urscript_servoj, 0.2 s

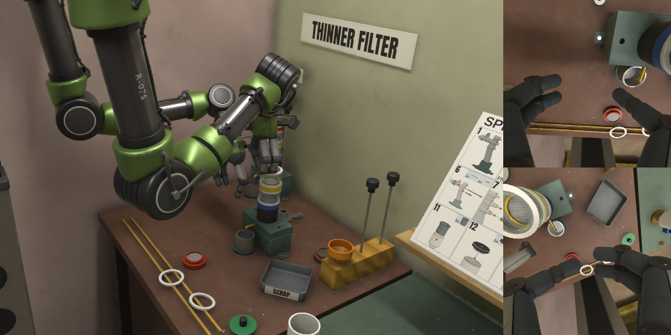R joints -15 4 115 27 -103 131, 453 -89 249, -7 -16 -98, -24 -95 17, 14, tips 0 -16 129, 12 15 130, -12 15 130. L joints -12 2 96 39 -89 104, 469 69 130, 0 0 -100, -2 -100 0, 61, tips 0 40 138, 12 -38 140, -12 -38 139. Torso joints 774. Base. Camera -112 -847 695, 52 74 -42, 83 -56 5
servoj([-0.2659, 0.0759, 2.0144, 0.4757, -1.8025, 2.2793]) # right
rq_move(227) # right
set_thumb([0.000, -0.016, 0.129]) # right
set_index([0.012, 0.015, 0.130]) # right
set_middle([-0.012, 0.015, 0.130]) # right
servoj([-0.2063, 0.0398, 1.6746, 0.6804, -1.5610, 1.8085]) # left
rq_move(132) # left
set_thumb([0.000, 0.040, 0.138]) # left
set_index([0.012, -0.038, 0.140]) # left
set_middle([-0.012, -0.038, 0.139]) # left
set_torso([0.774])
set_base([0.000, 0.000, 0.0000])

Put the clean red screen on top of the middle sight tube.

servoj([-0.2025, -0.1315, 2.1944, 0.4984, -1.7070, 2.3244]) # right
rq_move(228) # right
set_index([0.012, 0.014, 0.130]) # right
servoj([-0.3163, -0.0621, 1.7356, 0.6866, -1.5141, 1.8001]) # left
set_index([0.012, -0.039, 0.140]) # left
set_middle([-0.012, -0.038, 0.140]) # left
set_base([0.000, 0.000, 0.0001])
